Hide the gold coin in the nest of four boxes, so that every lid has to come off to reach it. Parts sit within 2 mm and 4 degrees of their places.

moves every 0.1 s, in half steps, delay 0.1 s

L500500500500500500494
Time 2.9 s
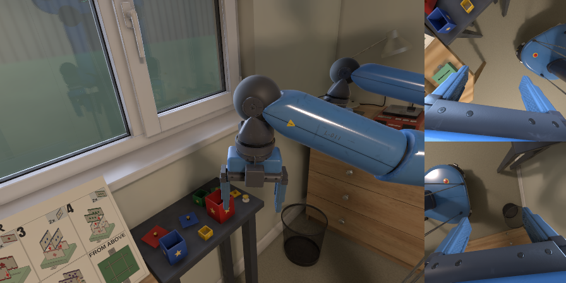C525 R577591426483599502438488577094e658546391 L509582348494600508599507490094e586549322

R495490502502500505500 L498502510506500501500
R488474506506500512500 L492506525514498502484
R480454510509500518500 L488512543522496504500
R472436513512500526500 L486514558531496506491
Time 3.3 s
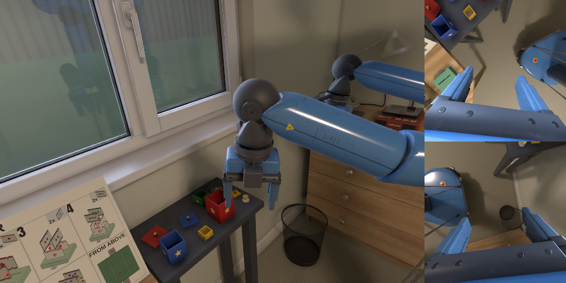C525 R575587427478597504439482577094e659546391 L508583352492599515599509492078e586549322

R472424513514500531500 L485510564535494506500
R474420512516502532500 L487506565536492504491
R477416511516502532500 L488502563536490504500
R480412508514500531500 L488498558537488502493
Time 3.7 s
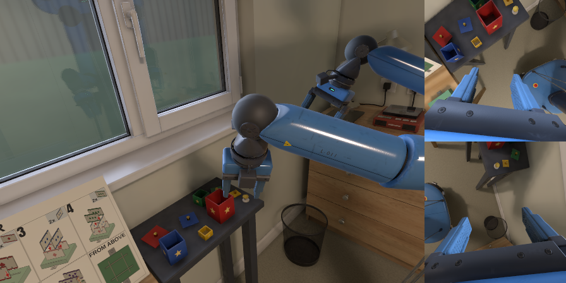C525 R569570429456589515446461574094e662547389 L505585366488591539599514500060e587549322

R488408507514500531500 L488494554536486499500
R491406505516500532500 L488490549534486498494
R495404502516500532500 L487488545534484498500
R500402500514500531500 L486486540535482497495
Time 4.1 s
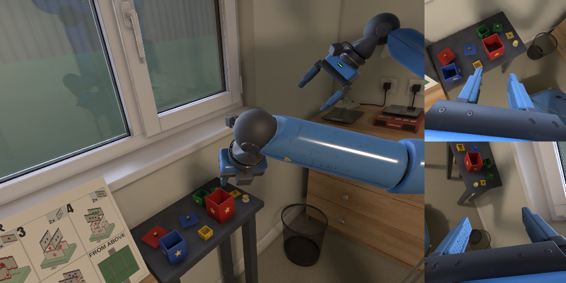C525 R567550431436573524458441569094e666548387 L502584378483578560598512513047e588549322

R505416498512502526500 L485482537535482497500
R505436498510502520500 L485482533533482496500
R503462499505500513500 L487486523527486495500
R500486500 L489490515518488495500
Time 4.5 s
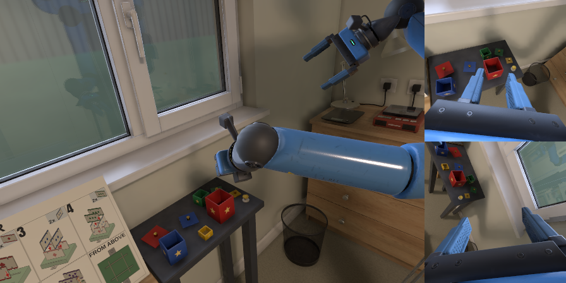C525 R568533430424558530470429563094e669548386 L498581386476562574596503529042e589549321

R500498500 L494494508510492498500
L498498504504498500500
hold
hold
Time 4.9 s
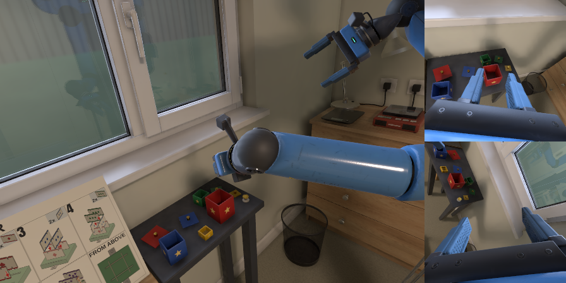C525 R567532431424557530471428563094e669548386 L497580387473557577595500533042e590549321

hold
B502496500
B508487500
R501500503 B516475500
R504502511500500500500 B524464500
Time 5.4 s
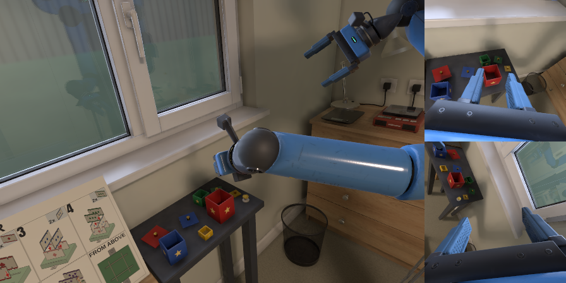C525 R568532432424557530471428563094e670548389 L498580388473557578595500533042e591549324

B529457499
B531453499
B530452500
B528456500
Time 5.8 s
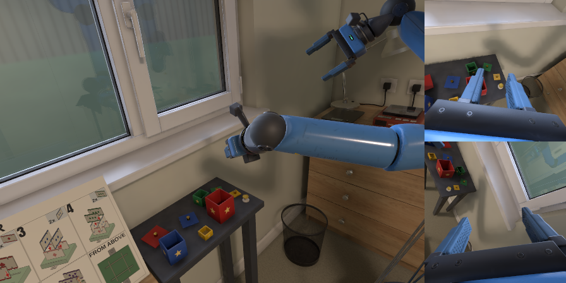C525 R577532454424557530471428563094e678548408 L507580410473557577595500532042e599549344

B524464500
B518473500
B510485500
hold
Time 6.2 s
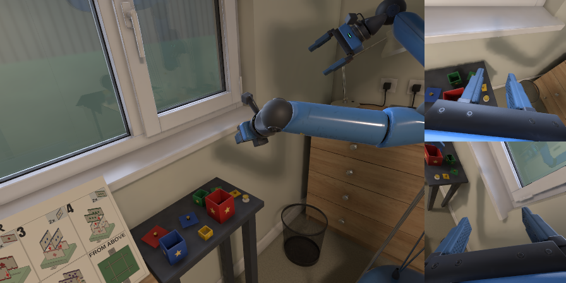C525 R585532472424557530471428563094e686548427 L515579429473558577595500532042e607549362

hold
hold
hold
hold
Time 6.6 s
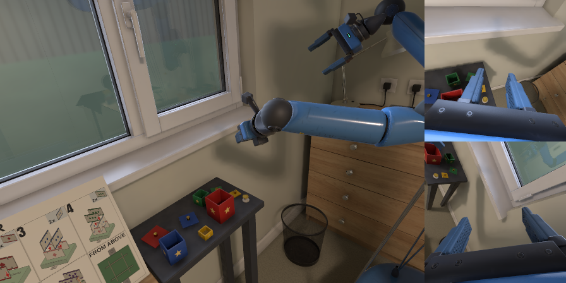C525 R585532472424557530471428563094e687548428 L514580429473557578595500532042e608549363

hold
hold
hold
hold
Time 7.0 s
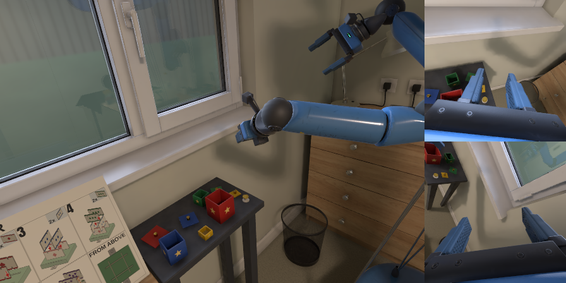C525 R586532473424557530471428563094e687548428 L515580430473558577595500532042e608549363

hold
R501502498 L501502498
R502510501e500510500 L502508501e500510500
R501520503e497522501 L501520503e500522500
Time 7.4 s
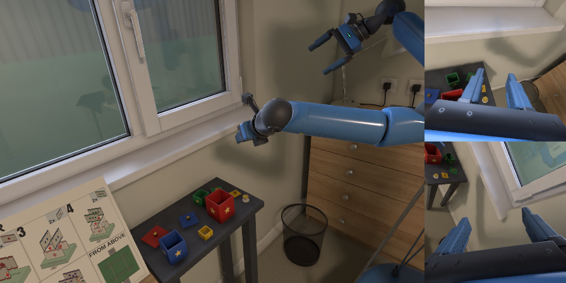C525 R585532472424557530471428563094e687548428 L515580429473557578595500532042e608549363

R499530502e497532501 L499530502e500532500
R500538500e500538500 L500538500e500538500
R500548500e505542498 L498548499e500542500
R500550500e506542496 L500550500e500542500
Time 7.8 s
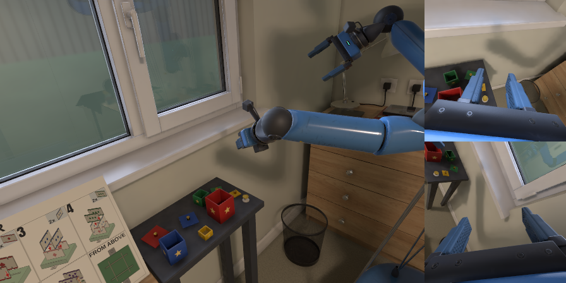C525 R585539473424557530471428563094e687555428 L515586430473557577595500532042e608555363

R501546498e504542497 L500546500e500540500
R501542498e500540500 L503542499e500540500
R500536500e497540501 L501536498e500540500
R499538502e497540501 L500538500e500540500
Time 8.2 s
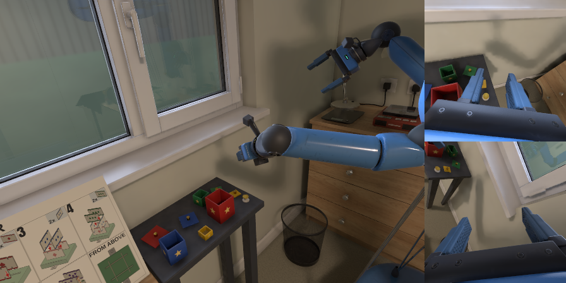C525 R585550472424557530471428563094e688564427 L515597429473557578595500532042e608564363

R500540500e500540500 L500540500e500540500
R500542500e501540498 L500542500e500540500
R500538500e500540500 L500538500e500540500
R500538500e500540500 L500538500e500540500
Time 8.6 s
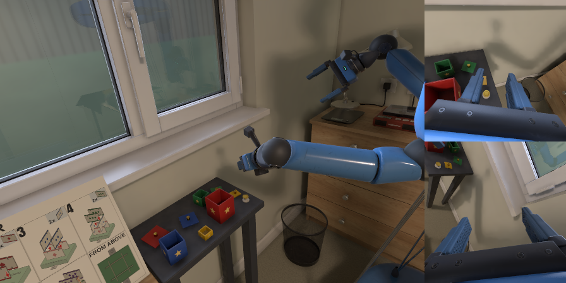C525 R585559473424557530471428563094e688573427 L515606429473557577595500532042e608573363

R500538500e500540500 L500538500e500540500
R500538500e500540500 L500538500e500540500
R501536498e499540502 L500536500e500540500
R501540498e500540500 L500540500e500540500
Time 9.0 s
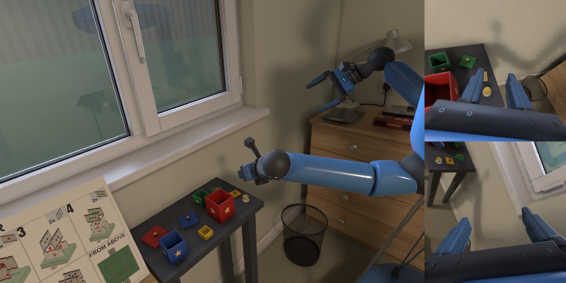C525 R585568473424557530471428563094e688582427 L515615429473557577595500532042e608582363

R500540500e500540500 L500540500e500540500
R500538500e499540502 L500538500e500540500
R500536500e497540501 L500536500e500540500
R500530500e494540504 L500530500e500540500
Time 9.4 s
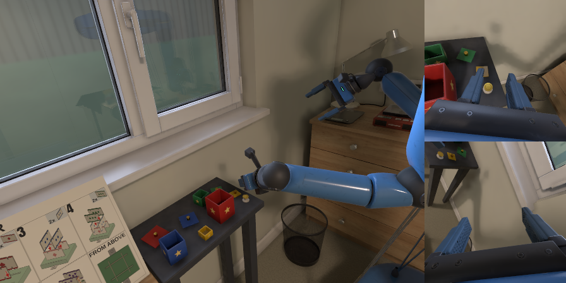C525 R585576473424557530471428563094e688591427 L515624429473557577595500532042e608591363

R500518500e492530503 L500518500e500530500
hold
hold
hold
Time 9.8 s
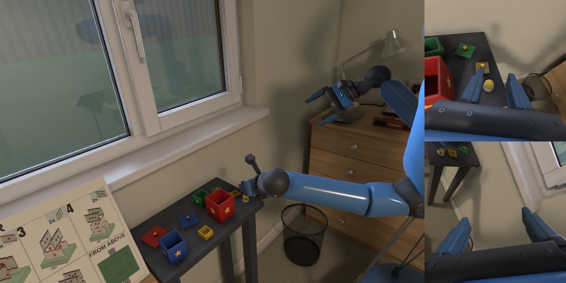C525 R585581473424557530471428563094e686597428 L515628429473557577595500532042e608597363

L501502498
hold
R500502500 L500502500
L496512505
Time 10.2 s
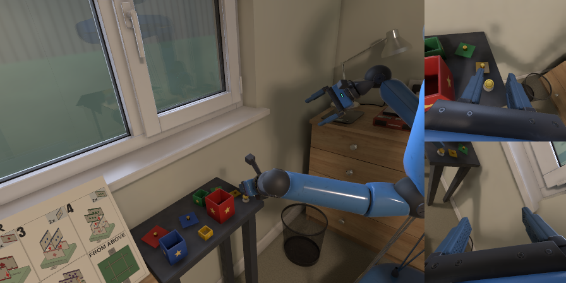C525 R585581473424557530471428563094e687597428 L515628429473557577595500532042e608597363

L491526509
L489532510
L489532510
L492530507
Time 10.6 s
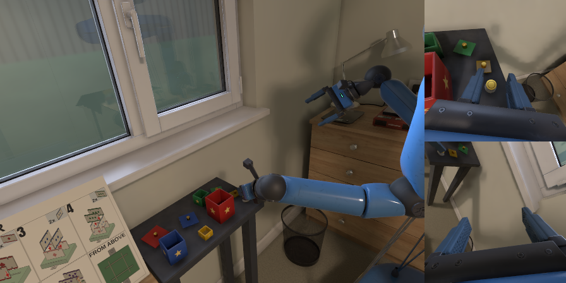C525 R585581473424557530471428563094e687597428 L513634431474557578595500532042e606597364

L496526503
L500516500
hold
hold
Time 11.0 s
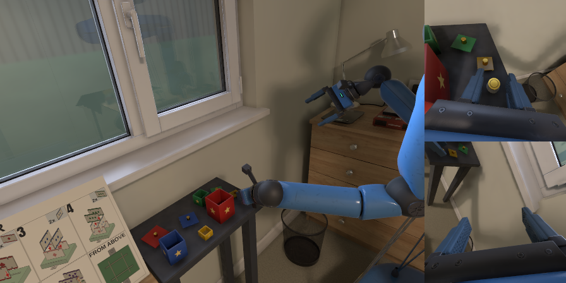C525 R585581473424557530471428563094e687597428 L512639432474557578595500532042e604597364

L501500498500500500476
hold
L500500500
hold
hold
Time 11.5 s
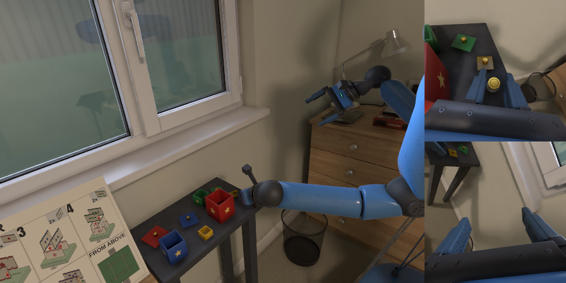C525 R585581473424557530471428563094e687597428 L512639432474557578595500532026e604597364

hold
hold
L500500500500500500496
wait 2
L500486500
L501474494500498500500
L505474467500494500500
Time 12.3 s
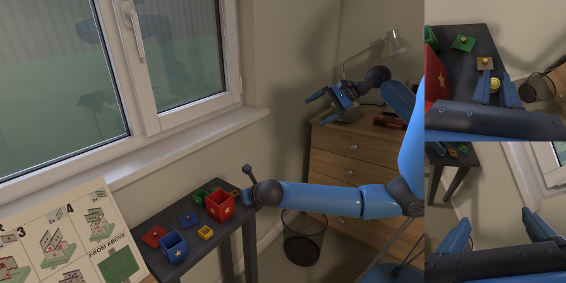C525 R585581473424557530471428563094e687597428 L512637432473557578595500532021e604597364

L506480436500488500500
L496484414500484500500
L485488406500480500500
L463494409500478500500
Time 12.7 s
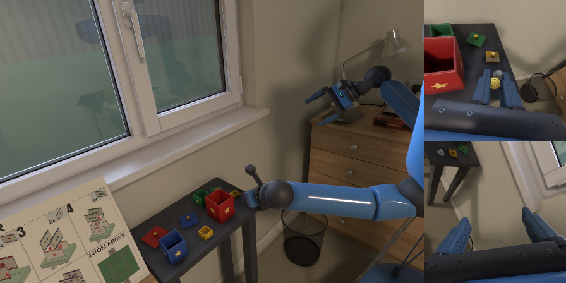C525 R585581473424557530471428563094e687597428 L512633419467557575592500540021e611597363

L442498417500478500500
L423502430500480500500
L417502443498480499500
L427502459498484499500
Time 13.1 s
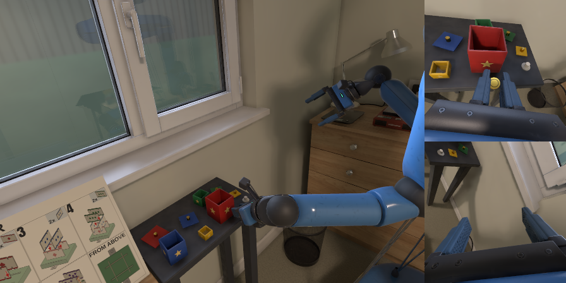C525 R585581473424557530471428563094e687597428 L501632401456557569584500554021e607597364

L446502474499490502500
L470500488499494502500
hold
L500498500
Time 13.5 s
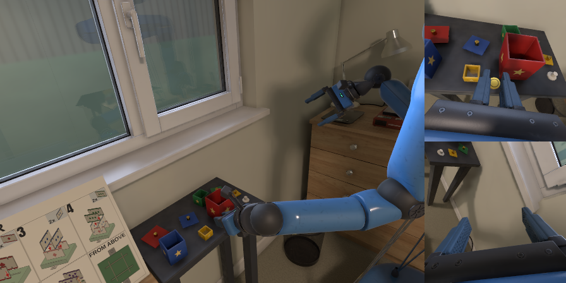C525 R585581473424557530471428563094e687597428 L489632394450557565579500561021e598597363

hold
L496500500
L473500496
L450502494
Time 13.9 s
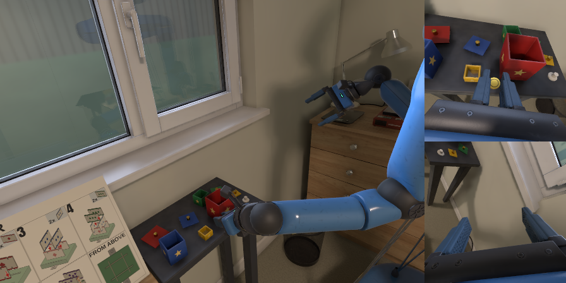C525 R585581473424557530471428563094e687597428 L488632394450557565579500561021e598597363

L439512493
L442520492
L465520494
L490514498500500500510
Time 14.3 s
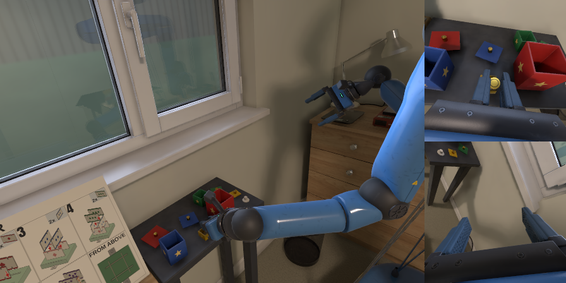C525 R585581473424557530471428563094e687597428 L476635393450557565579500561021e585595362

L500504500500500500506
hold
L502500501
hold
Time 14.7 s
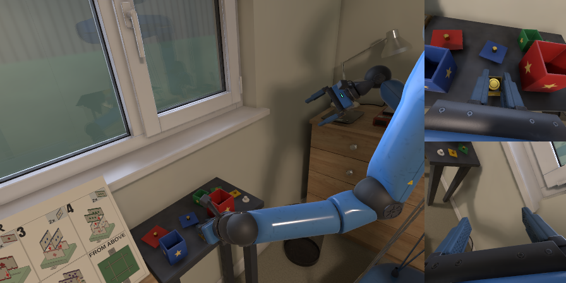C525 R585581473424557530471428563094e687597428 L475636393450557565579500561031e583594362

hold
hold
hold
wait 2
L500500500491496491481
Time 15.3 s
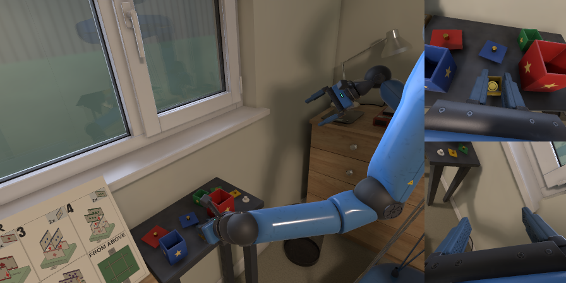C525 R585581473424557530471428563094e687597428 L475637393450557565579500561027e583594362

L501500498481490484500
L499500497476488480500
L501500498475488479500
L501500498475490479500
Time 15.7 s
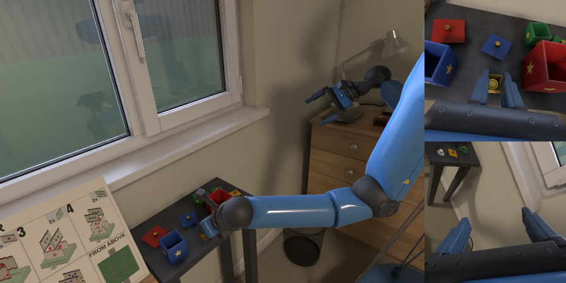C525 R585581473424557530471428563094e687597428 L475637392454571553575499566017e582594363

L501500498480490482500
L499498497489494490500
L501500498495498497500
hold
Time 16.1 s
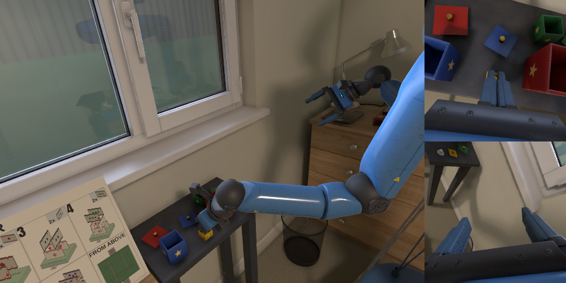C525 R585581473424557530471428563094e687597428 L475637392459582541571500571006e579593365

L500498500500500500494
hold
hold
hold
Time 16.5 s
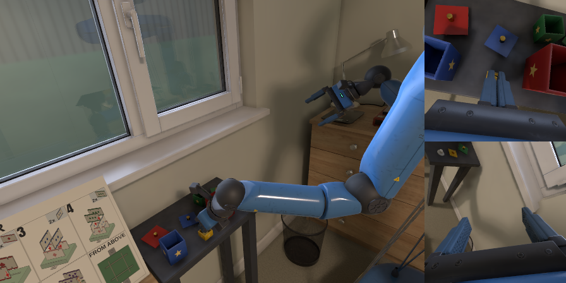C525 R585581473424557530471428563094e687597428 L475637392459582540571500571005e579593365

L500502500
L500508500
L502512501500500500510
L502510501
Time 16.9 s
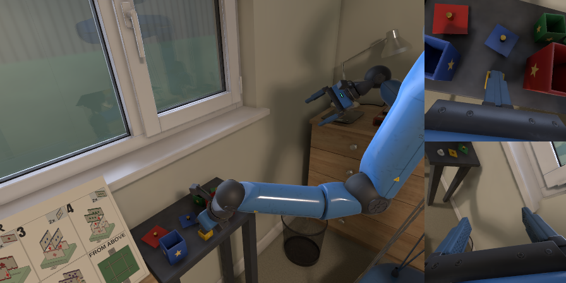C525 R585581473424557530471428563094e687597428 L475638392459582540571500571000e579593365

hold
hold
hold
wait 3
L500492500
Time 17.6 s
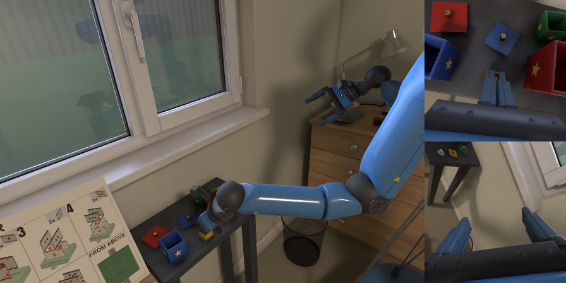C525 R585581473424557530471428563094e687597428 L475639392459582540571500571006e579593365

L500484500
L500474504
L498466510
L498458514500498500500
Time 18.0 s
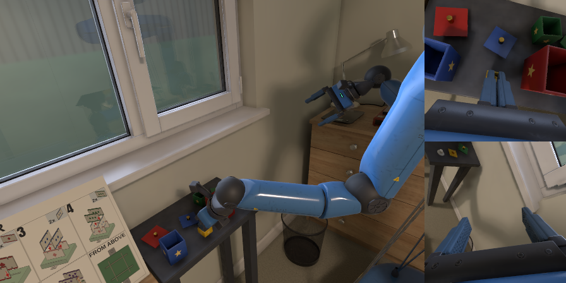C525 R585581473424557530471428563094e687597428 L475635393459582540571500571006e579593365

L499454517500496500500
L497450521
L497448525501496498500
L495448533
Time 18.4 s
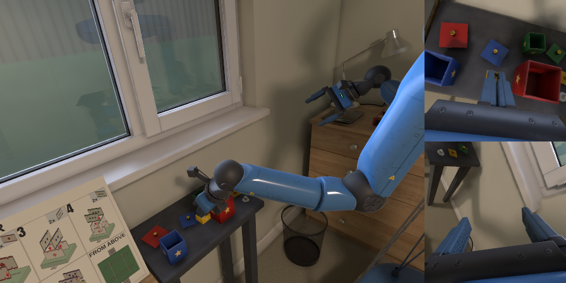C525 R585581473424557530471428563094e687597428 L474624397458582539569500572006e577593366

L495450544500496500500
L494458555500494500500
L494470559500494500500
L493486561500494500500
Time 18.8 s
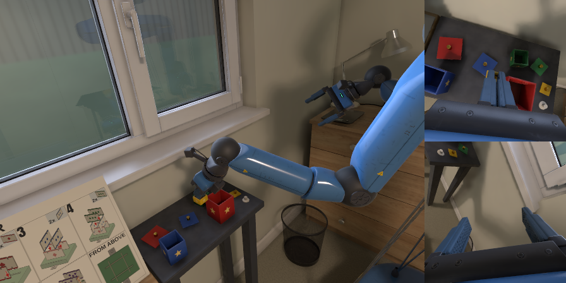C525 R585581473424557530471428563094e687597428 L473615407457582538566500575006e573591370

L492500558
L496512547502496501500
L496516536502496501500
L499522526500498500500
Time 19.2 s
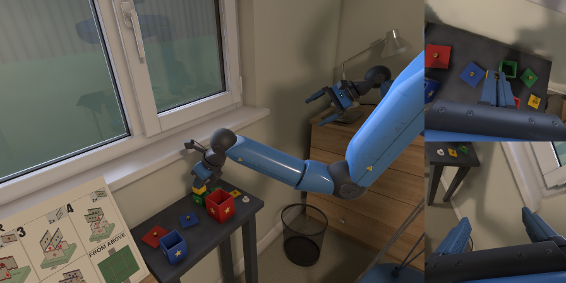C525 R585581473424557530471428563094e687597428 L472615419456582536563500578006e571590374

L498526519500498500500
L498528513500496500500
L499528506
L501524503
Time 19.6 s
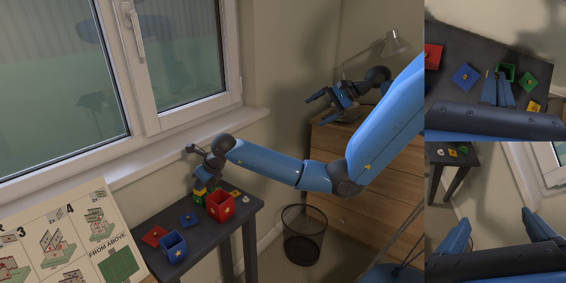C525 R585581473424557530471428563094e687597428 L471621423455582535561500579006e571589376

L501516503
L502508501
hold
hold
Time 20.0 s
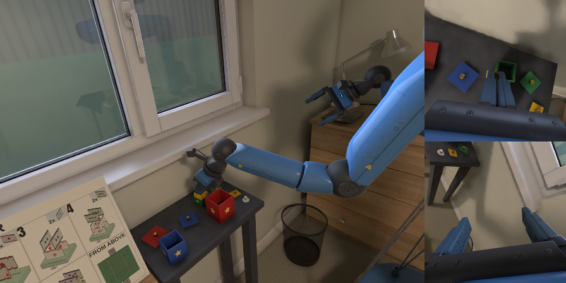C525 R585581473424557530471428563094e687597428 L471625423455582535561500579006e572590376

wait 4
L499498502
hold
hold
hold
L500498513
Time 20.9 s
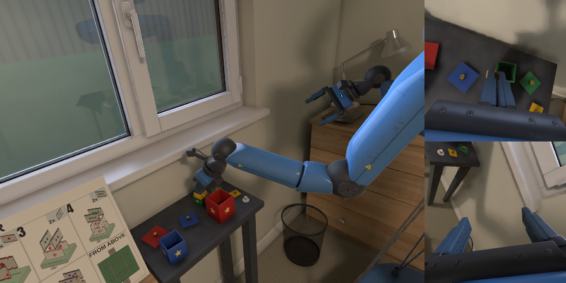C525 R585581473424557530471428563094e687597428 L471624423455582535561500579006e571590376

L497500530500498500500
L495504538
L497510539
L497512530
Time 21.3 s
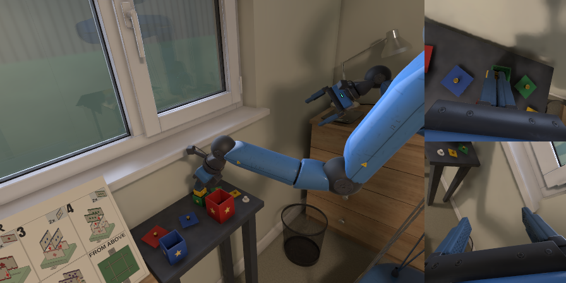C525 R585581473424557530471428563094e687597428 L470625429455582535561500580006e570589378

L499514517
L499522506
L500528500
L501526498
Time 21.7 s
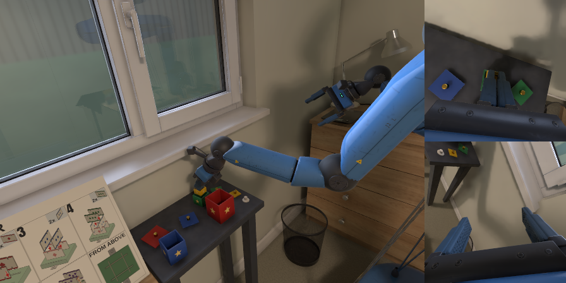C525 R585581473424557530471428563094e687597428 L470629433455582535561500580006e569588380

L501522498
L500522500
L500520500
L500516500
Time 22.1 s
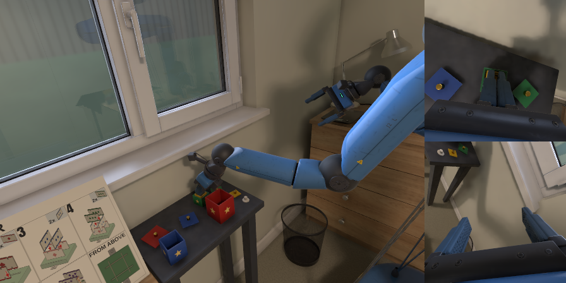C525 R585581473424557530471428563094e687597428 L470634433455582535561500580006e569588380

L501512498
L501506498
L500502500
hold
